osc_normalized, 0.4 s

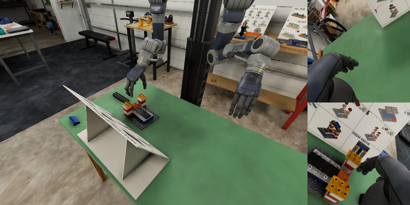R 422 -77 117, 0 -1 -100, 99 -10 1, 84, tips 15 -2 124, 23 95 126, 7 97 126, -10 40 66, -21 39 60. L 289 371 164, 0 0 -100, -99 -11 0, 96, tips 15 12 123, 21 -106 124, 4 -106 125, -13 -107 122, -28 -104 102. Base. Camera 855 416 563, -58 -51 -63, -65 76 -2

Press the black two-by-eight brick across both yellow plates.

[0.077, -0.540, -0.228, 0.001, 0.008, 0.078, -0.28, 0.001, 0.049, 0.001, -0.001, -0.041, 0.001, 0.000, -0.047, 0.000, 0.000, 0.000, 0.000, 0.000, 0.000, 0.000, 0.000, 0.000, 0.000, 0.000, 0.000, 0.000, -1.00, 0.000, 0.000, 0.000, 0.000, 0.000, 0.000, 0.000, 0.000, 0.000, 0.000, 0.000, 0.000, 0.000, 0.000, 0.000, 0.000, 0.000, 0.000]
